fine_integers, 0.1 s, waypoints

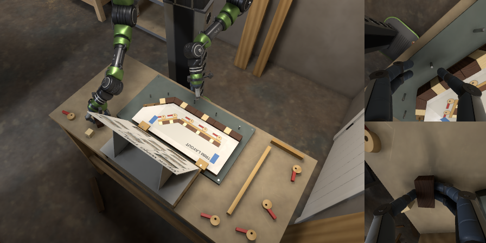R 599 -165 29, 22 -15 -96, -79 55 -26, 29, tips 0 -22 143, 12 24 146, -12 24 146. L 265 226 83, -2 1 -100, 82 57 -1, 48, tips 0 33 145, 12 -31 146, -12 -32 146. Base. Camera 1016 521 1094, -47 -24 -85, -44 90 -1
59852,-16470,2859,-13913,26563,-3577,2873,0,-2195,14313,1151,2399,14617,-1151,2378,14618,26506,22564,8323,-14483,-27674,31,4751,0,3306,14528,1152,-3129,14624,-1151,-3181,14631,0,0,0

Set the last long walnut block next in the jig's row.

59646,-16254,6580,-13904,26555,-3576,1433,0,301,13315,1151,80,13773,-1152,47,13792,26499,22554,8337,-14438,-27852,-4,4761,0,3326,14516,1151,-3137,14617,-1151,-3150,14628,-3,-31,1
